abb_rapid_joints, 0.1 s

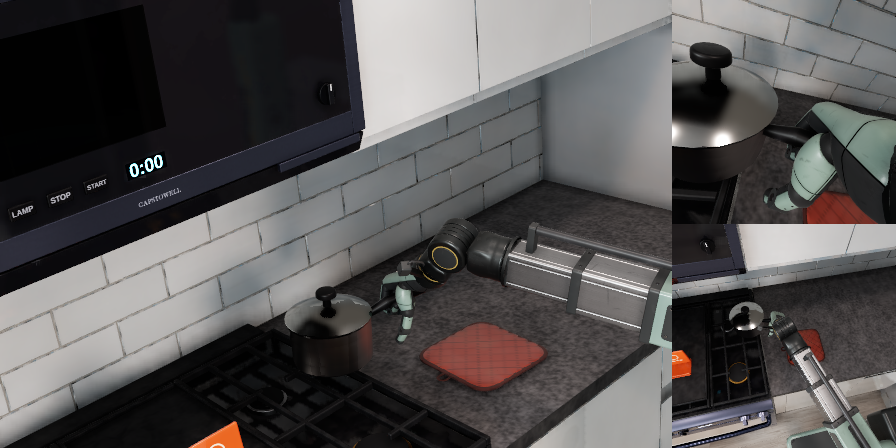R joints 72 99 95 87 -11 -58 43, 266 -681 102, 28 -11 -95, -29 -96 3, 11, tips 15 12 124, 20 38 70, 5 38 66, -9 37 60. Torso joints 607. Camera 1273 439 971, -58 -71 -40, -74 66 -11
MoveAbsJ [71.8,98.8,95.3,87.4,-11.3,-58.3,43.3], vmax, fine, tool0;
g_MoveTo 11.3;
Set_thumb [15.4,11.7,124.3];
Set_index [20.2,38.1,70.4];
Set_middle [4.8,37.9,65.9];
Set_ring [-9.4,36.7,59.6];
Set_torso [607.0];

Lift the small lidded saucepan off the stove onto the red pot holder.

MoveAbsJ [77.9,99.8,67.5,59.7,-6.2,-57.8,36.4], vmax, fine, tool0;
g_MoveTo 12.6;
Set_thumb [15.2,12.0,124.3];
Set_index [20.1,38.0,66.7];
Set_middle [4.6,41.0,62.3];
Set_ring [-10.0,40.4,57.5];
